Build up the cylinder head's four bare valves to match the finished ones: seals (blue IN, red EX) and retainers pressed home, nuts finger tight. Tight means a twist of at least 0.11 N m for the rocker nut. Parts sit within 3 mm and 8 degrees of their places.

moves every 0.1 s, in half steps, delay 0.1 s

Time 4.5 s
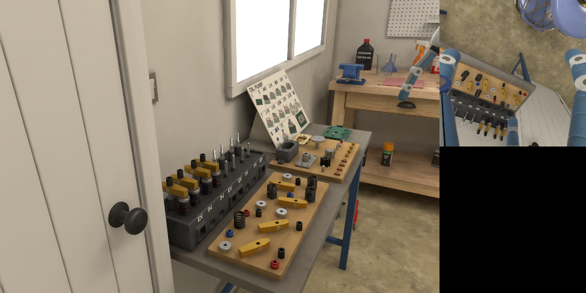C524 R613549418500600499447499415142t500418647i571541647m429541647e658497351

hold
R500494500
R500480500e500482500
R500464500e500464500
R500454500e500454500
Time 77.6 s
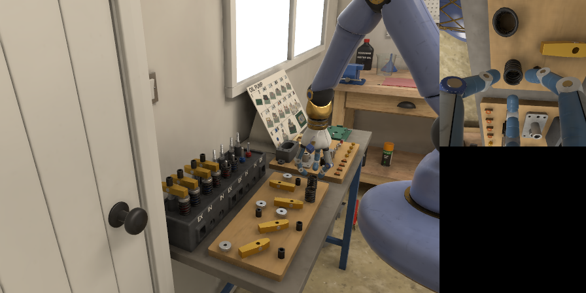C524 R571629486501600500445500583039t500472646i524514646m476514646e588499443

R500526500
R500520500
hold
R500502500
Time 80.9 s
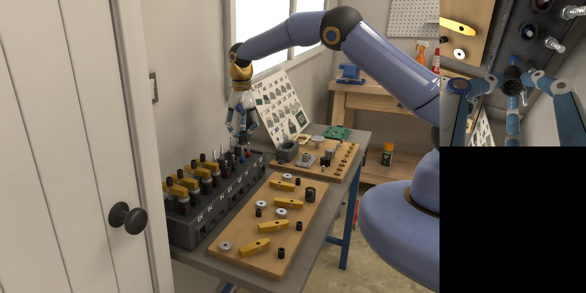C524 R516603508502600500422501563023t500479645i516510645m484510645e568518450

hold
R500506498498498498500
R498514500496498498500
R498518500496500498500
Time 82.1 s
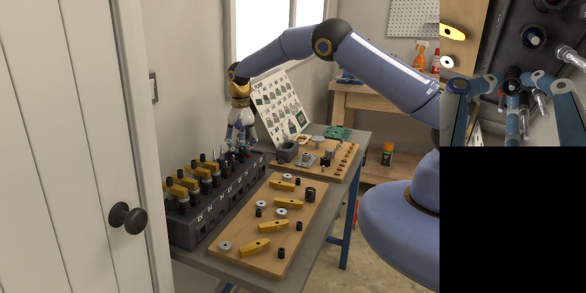C524 R515618508503600498422503563023t500479645i517510645m484510645e564525454

R502514500
R500506500
Rt500523487i476480482m525483483
hold
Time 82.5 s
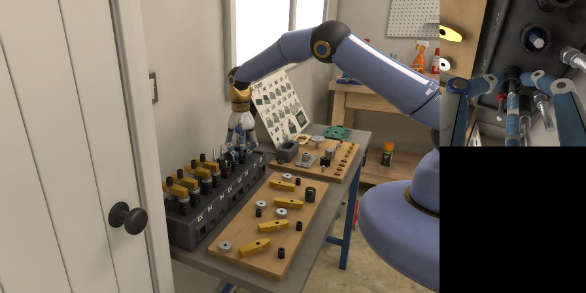C524 R515620508502600498422503563023t500479645i517510645m484510645e564526454

hold
Rt500513494i487490492m513491493
Rt500501500i499501500m500500501
Rt500499500i500501500m499501500
Rt500499500i501501500m499501500
Rt500499499i501501499m499501499
Rt500498500i502501500m498501500
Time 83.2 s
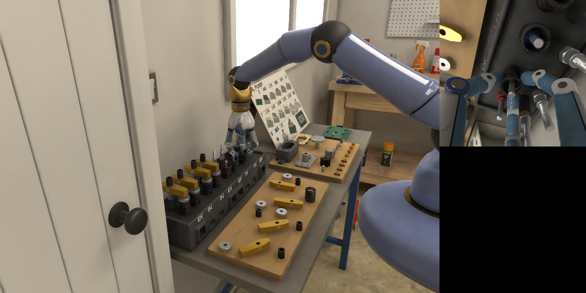C524 R515620508502600498422503563029t500476646i519511646m482511645e564526454

Rt500498500i502501500m497501500
Rm498501500
R500494500i503502500m497502500
R500482500t500499501i503502501m497502501
R513470490t500498501i503502501
R535462472500506500500m498501501
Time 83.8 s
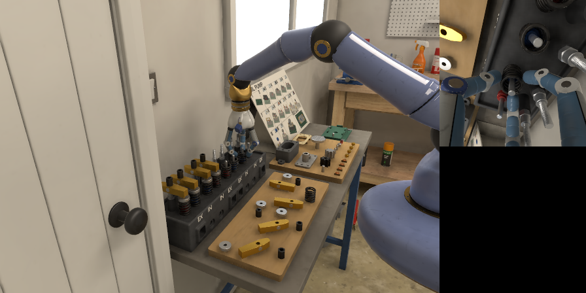C524 R515618508502600498422503563036t500474646i522513646m478513646e565523453

R559470453500510500500t500499500e531432452
R575492439500514500500i501500500m499500500
R583510434500514500500
R587518431502514500500
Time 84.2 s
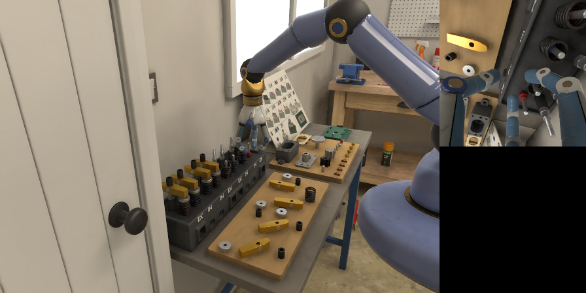C524 R526614500501600498426502568038t500472647i523514646m477514646e571512445

R587520431502516498500
R584520430500516498500
R581522432500514498500
R581522434500514500500
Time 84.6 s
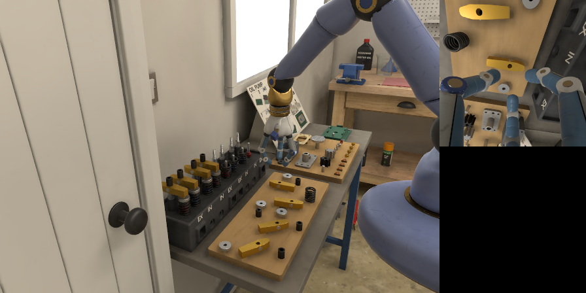C524 R544618485501600500435501576039t500472647i524514646m476514646e580501436

R576524441500514500500
R566526448500512498500
R550526460500510498500
R531524474
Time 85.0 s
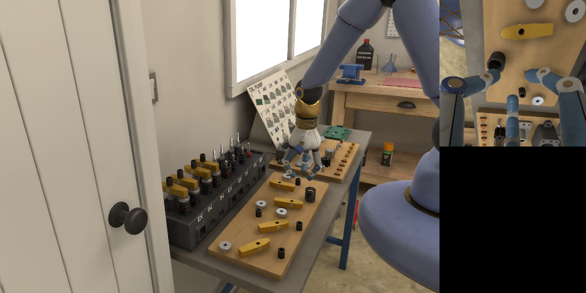C524 R560623472500600500442500582039t500472647i524514646m476514646e588495432

R517518488
hold
hold
R500500500500502500500
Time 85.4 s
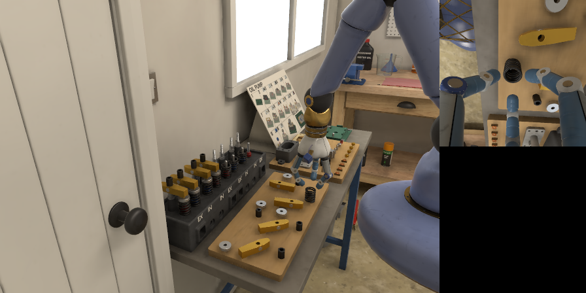C524 R565627469501600500444500583039t500472647i524514646m476514646e588495432

hold
hold
R500506500
R500516498
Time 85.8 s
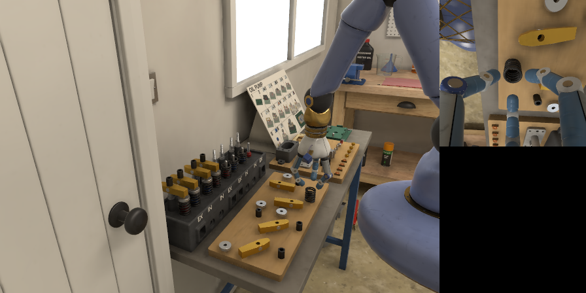C524 R565627468501600500445500583039t500472647i524514646m476514646e588495432

R500526498
R500530500
R500526502
R500520500
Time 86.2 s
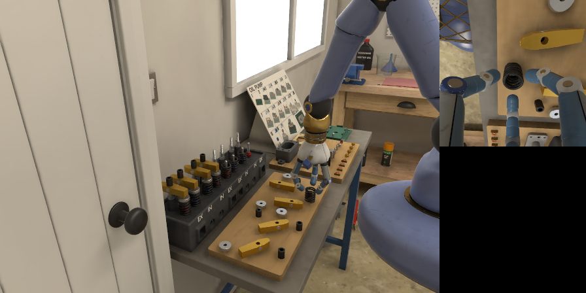C524 R565632468501600501445500583039t500472647i524514646m476514646e585498435

R500510500500500500500
hold
hold
Rt500503500i498499500m502499500
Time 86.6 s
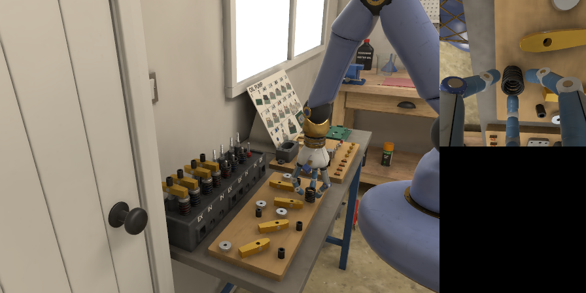C524 R565634468501600500445500583039t500472647i524514646m476514646e583499436

Rt500505500i496498500m504498500
Rt500505500
Rt500505500i496498500m504498500
Rt500501500i499500500m501500500
Rt500510496i488493495m512493495
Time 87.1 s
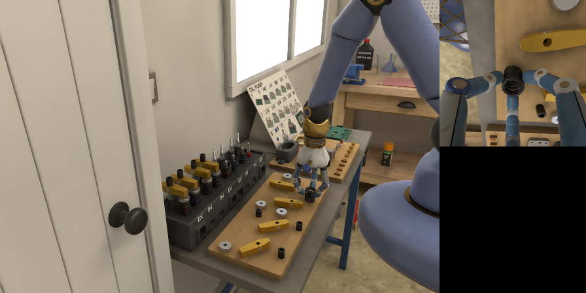C524 R565634468501600500445500583029t500478647i520512647m480511646e583499436

Rt500518491i478487487m522487487
Rt500515493i481489490m519489490
R500498500t500515493i481489489m519489489
R500488500i481490490
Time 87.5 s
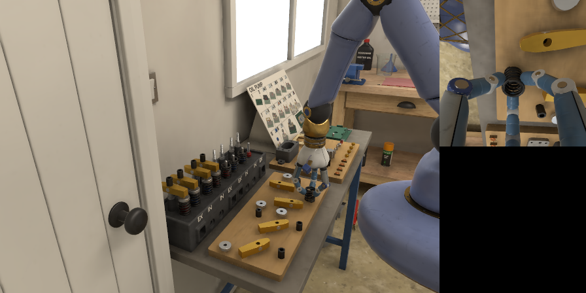C524 R565634468501600500445500583024t500480646i518510645m482510645e583499436

R498476502
R484462518
R468452538500502500500
R452450556t500516492i479489488m521488487
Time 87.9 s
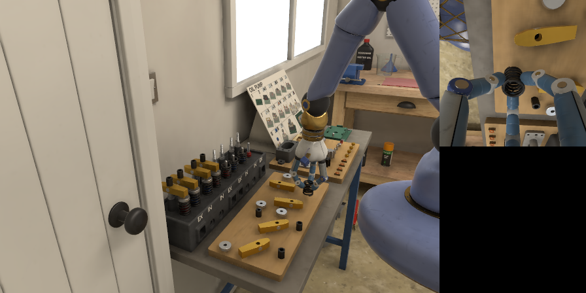C524 R562628471501600500445500584024t500480645i518510645m482510645e585497434

R443452565t500518491i477488486m523486486
R440456572
R438458572500502500500
R438458572
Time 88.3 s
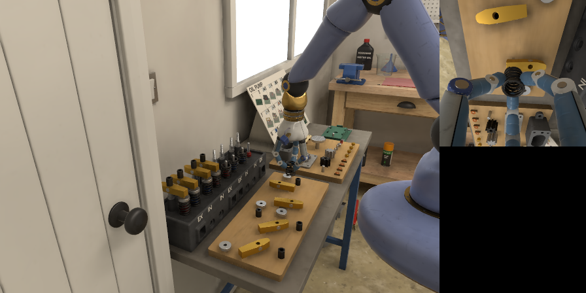C524 R550618485501600500446501584024t500481645i518510645m482510645e583499436

R438458572502502500500e466530520
R440458572
R440460570
R442462569500502502500
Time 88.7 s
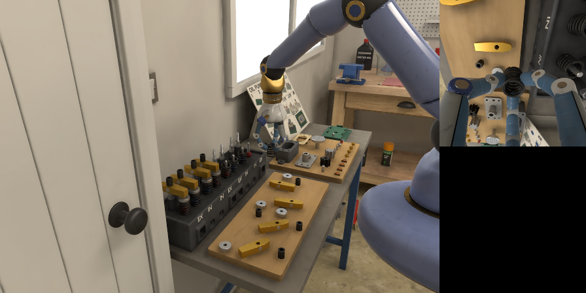C524 R536608502502600500447501585024t500481645i518510645m482510645e575507443

R443464567t500517491i478489487
R447472561
R452480554502502502500
R466492540
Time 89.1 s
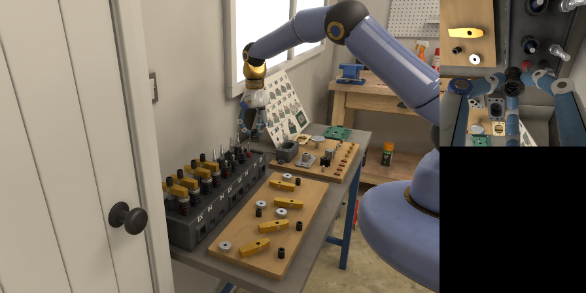C524 R525603514502600499448501585024t500481645i518510645m482510645e570515450

R481502522t500518491i476488486m524486485
R493504509
R498502502
hold
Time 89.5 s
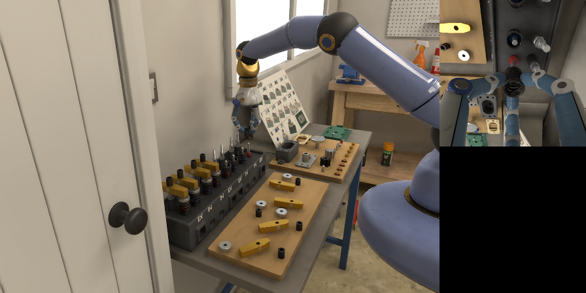C524 R522603518501600500448501585024t500481645i517510645m482510645e568521455

hold
R498506500500504500500
R498514498500508500500
R498518498
R500520498500504500500
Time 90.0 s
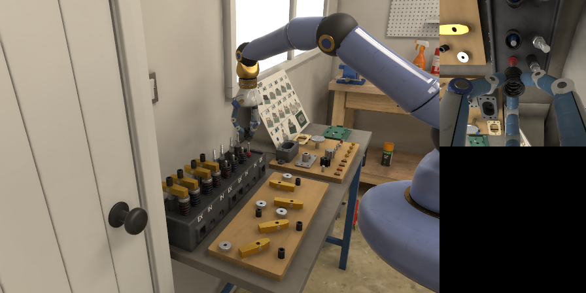C524 R521604518501600500451500587024t500481645i517510645m482510645e567522455

R500526500
R500532500
R502540500
R502544500
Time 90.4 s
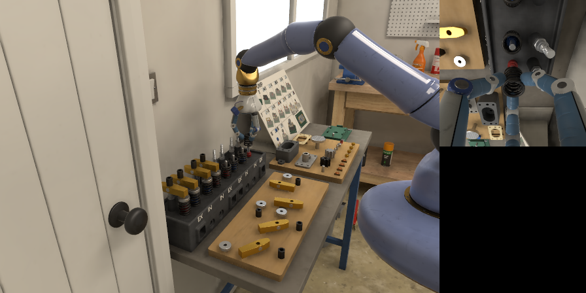C524 R521610518502600500452501588024t500481645i517510645m482510645e566524455

R500540500
R500532500
R500522500
R500514500
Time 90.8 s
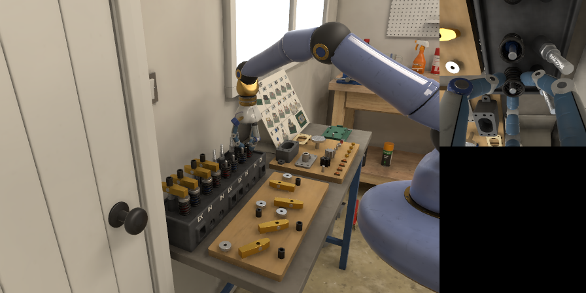C524 R521619518502600500452501588024t500481645i517510645m482510645e565527456

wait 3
Rt500513494i482491491m518489490
Rt500505498i494497497m507496497
Rt500499500i501500500m499500500
Rt500499500i501501500m499501500
Rt500498500i501501500m499501500
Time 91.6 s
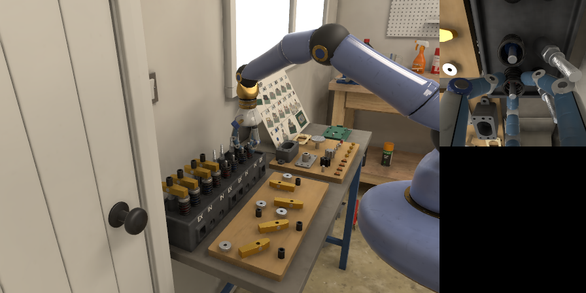C524 R521620518501600500452500588029t500479646i520511646m480512646e565528457

Rt500498500i501501500m499501500
Rt500497500i503502500m497501500
hold
Rt500498500i502501500m498501500
Rt500497500i502501500m499501500
R500498500m499501501
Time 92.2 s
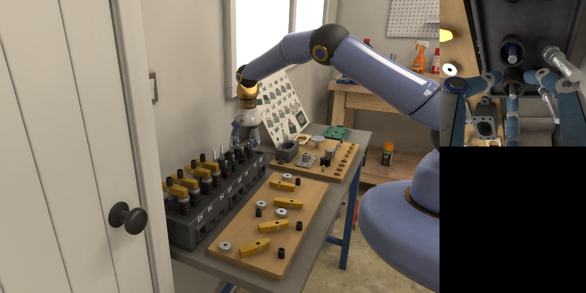C524 R521620518501600500452500588035t500475646i522513646m478513646e565528457

R500488500t500498501i502501501m499501501
R502472498t500498501m499501501
R503448490
R503432475m499500500
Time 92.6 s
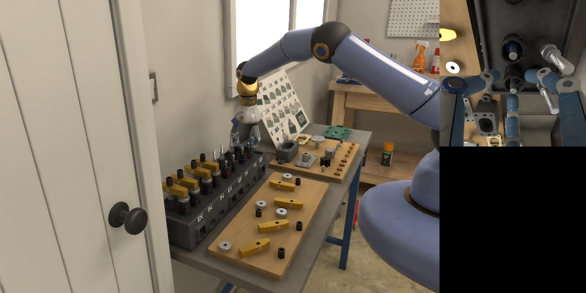C524 R522616518501600500452500588039t500472647i524514647m476514647e565526456

R505450443
R508482412
R508510396e508452431
R510528396e504462435
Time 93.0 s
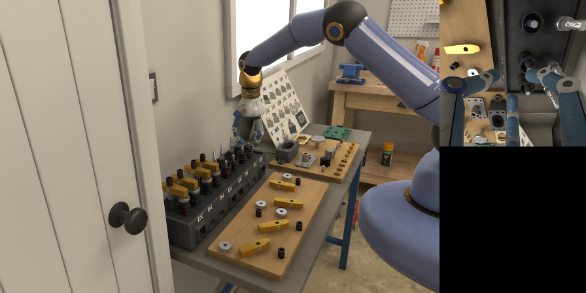C524 R523609504501600501452500588040t500472647i524514647m476514647e568515447

R510536398e505470443
R510536396
R508536400
R509536404
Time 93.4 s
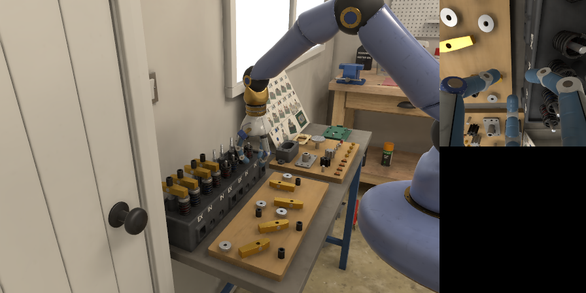C524 R525616482501600501452500588040t500472647i524514647m476514647e570508434

R508538414
R507538427
R504532451
R503524473
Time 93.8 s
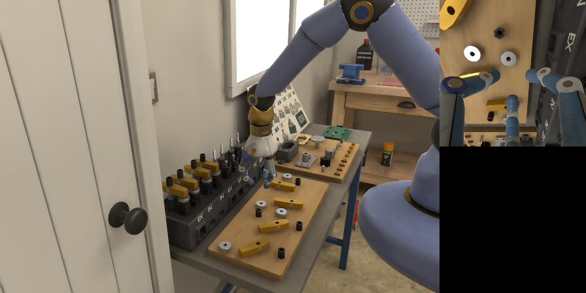C524 R526625464502600501452500588040t500472647i524514647m476514647e570506425

R501514490
hold
hold
hold
R500508500t500501500i499499500m501500500
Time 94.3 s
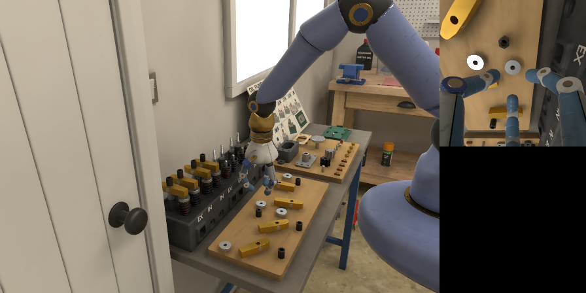C524 R527627463502600500452500588040t500472647i524514647m476514647e569507425

R502518500
R502534500498500500500
R500546502
R500546500
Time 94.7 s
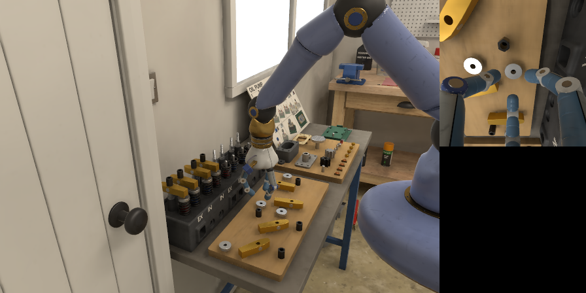C524 R527634463502600500452501588038t500473647i523513647m476514647e566510427

R500540500
R500530500
R500520500
hold
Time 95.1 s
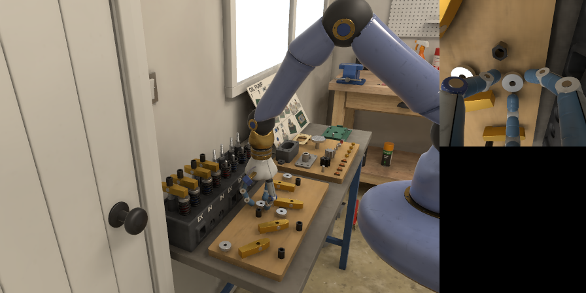C524 R527640463502600500452501588038t500473647i523513647m476514647e563513429

R500502500
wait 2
Rt500503500i498499500m503499500
Rt500505500i496498500m505498500
Rt500505500
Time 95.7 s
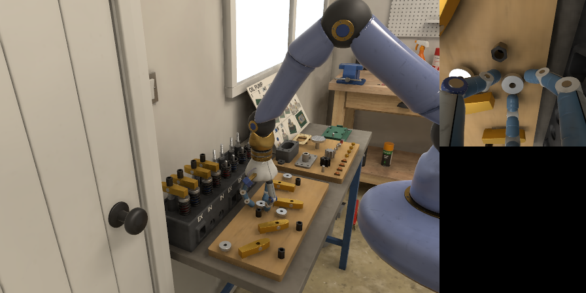C524 R527641463501600500452501588037t500473647i523513646m477513647e563514429

Rt500504500i496498500m504497500
Rt500507498i492496497m508495497
Rt500517492i480489489m520488489
Rt500522488i473484483m526485482
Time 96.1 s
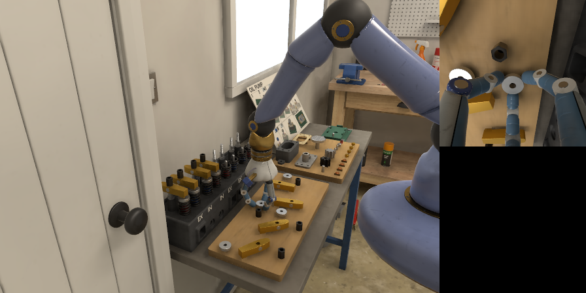C524 R527641463501600500452501588027t500479647i519511646m482511647e563514429

Rt500518491i478487487m522487486
Rt500516492i481488489m520488488
Rt500515493i481490490m519489489
Ri482490490
hold
R500498500
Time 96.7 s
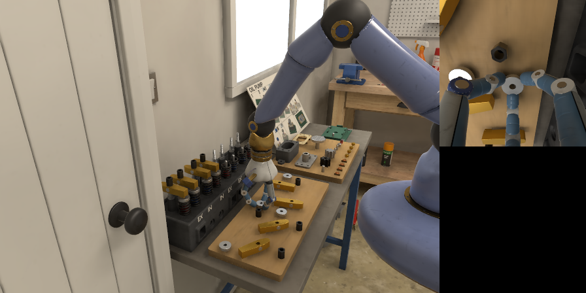C524 R527641463502600500452501588023t500481646i518510645m483510645e562514429

R502488500
R500476500
R498454502m518489490
R495432505500498500500
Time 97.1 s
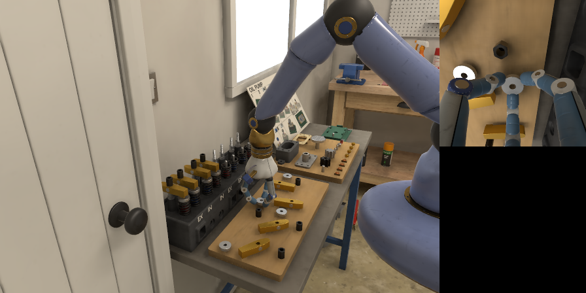C524 R527637463501600500452501588023t500480646i518510645m483510645e564512428

R484418514500490500500
R471418528500482500500t500514494i483491491
R453430542500474500500
R438442552500468500500
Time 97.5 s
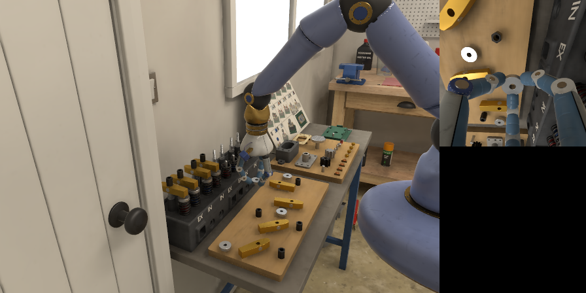C524 R522621467501600500444501583024t500480646i517510645m483510646e570506427

R432450556500464498500m517490490
R434456558500464500500t500513494i484491492m517491491
R440464551500466500500i485491492m516491491e473538531
R449474544500472502500e473538527
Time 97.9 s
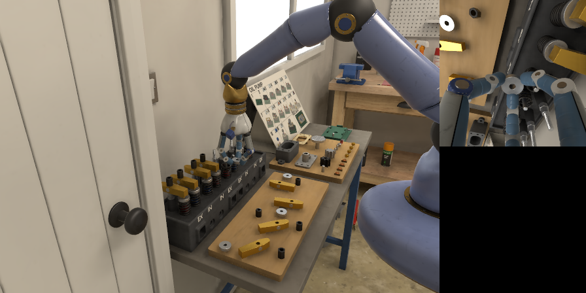C524 R508610479501600500425501566024t500480646i517510645m483510646e566511434

R465494530500482502500i485492493m515491492
R482508516500490502500
R493508507t500512495
hold
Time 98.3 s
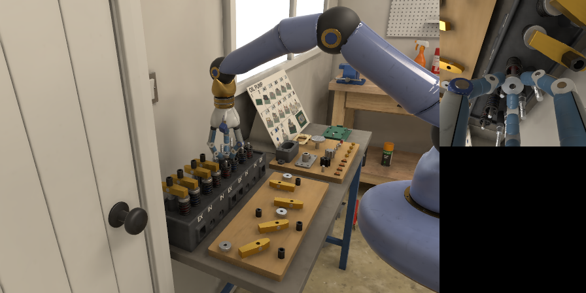C524 R501609484501600499417501556024t500480646i518510646m483510646e562518439

R500500500502500500500
Ri486492493m514492493
hold
Rt500511495i487493493m513492493
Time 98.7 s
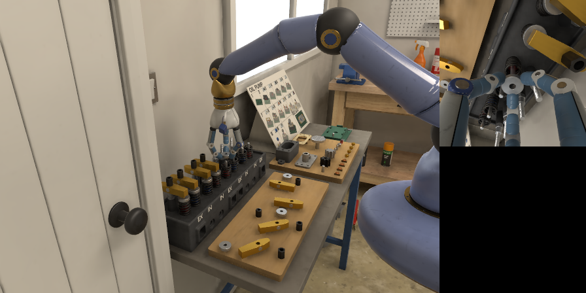C524 R501609484501600500417501556024t500480646i518510646m483510646e561518438

R500506500498500500500
R500514498i488493494
R500520500498500498500
R500522500
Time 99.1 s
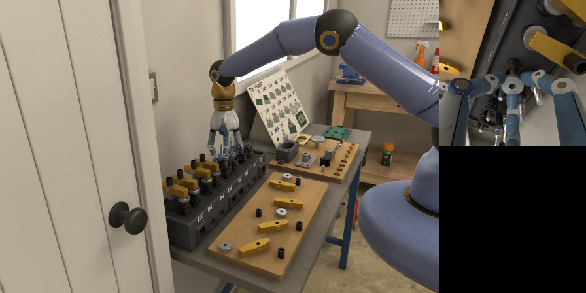C524 R501611484501600499417502556024t500480646i518510646m483510646e561519439

R498518500i487492493m514492493
R498514500
R500514500
R500514502
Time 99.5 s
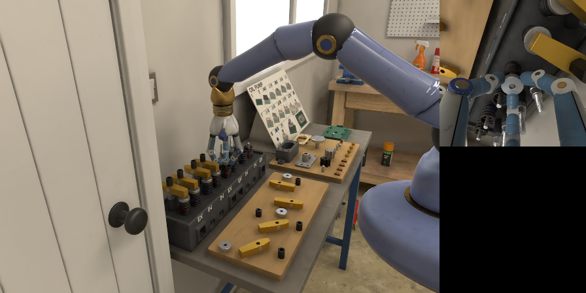C524 R501615484502600499417502556024t500480646i518510645m483510646e560521440

R500514500
R500514500
Rt500512494i486493493m515492492
Rt500513494i485492493m516491492
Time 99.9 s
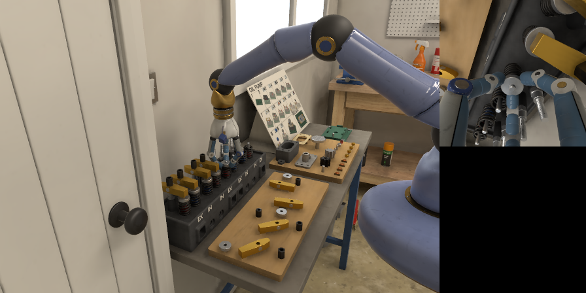C524 R501617484502600499417502556024t500480646i518510645m483510645e559522440

R500504500t500515493i482491491m518490490
R500496500t500518492i480489489m521488488
Rt500518491i479489488m521488487
hold
Rm521488488
R500498500t500517492i480489489m520488488
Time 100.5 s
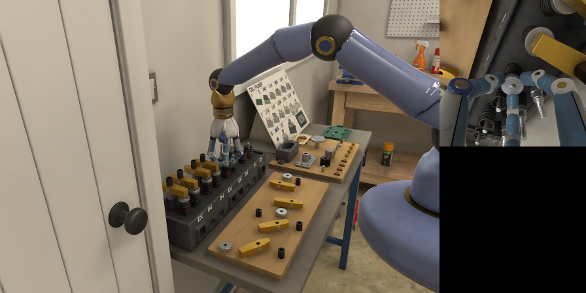C524 R501617484502600499417502556023t500480646i517510645m483510645e559522440

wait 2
Rt500509496i490495495m510494495
Rt500501500i499500500m501500500
Rt500499500i501500500m499500500
Rt500498500i501501500m499501500
Rt500498499i501501499m499501499
Rt500498500i502501500m498501500
Rt500498500i502501500m498501500
Rt500498500m498501500
R502494500t500498500i502501500m498501500
R502482500i502501501m498501501
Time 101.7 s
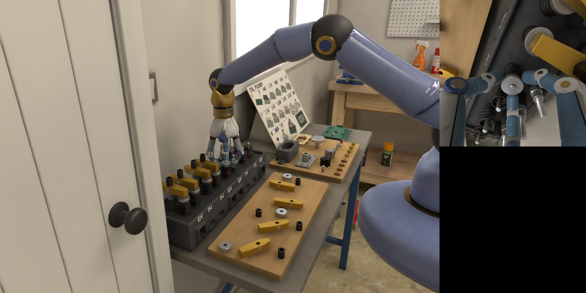C524 R501617484502600499417502556032t500476646i521512645m479512646e559522440

R515470504t500498501i502501501m498501501
R536462514
R563470525
R584492532500502500500
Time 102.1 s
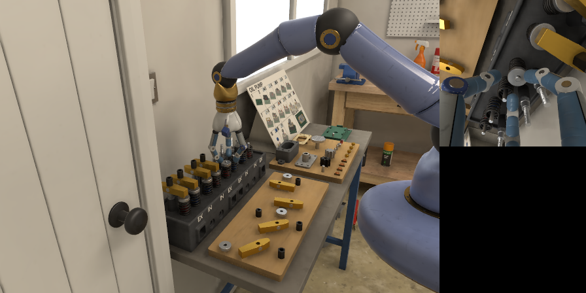C524 R505611485502600499417502556036t500473647i523513646m477513646e563517439

R595512537
R597520537500502500500
R599522537500502500500
R599522537502504500500
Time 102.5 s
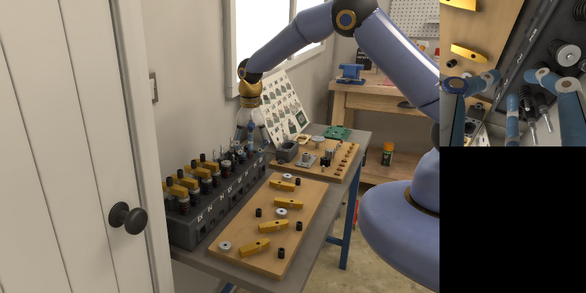C524 R524612493501600499418501557037t500473647i523513646m477513647e572509442

R595524537
R589528534
R576534529500502498500
R563540525
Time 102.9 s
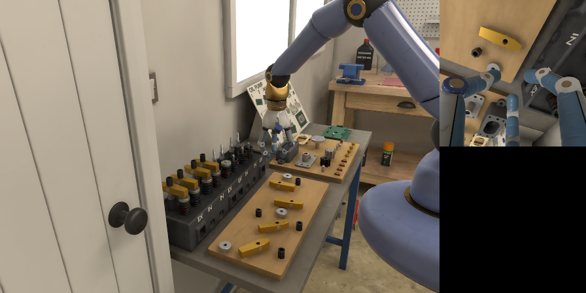C524 R544618500500600500419500558037t500473647i523513646m477513647e579505446

R545540519
R523532509
R508522503
hold
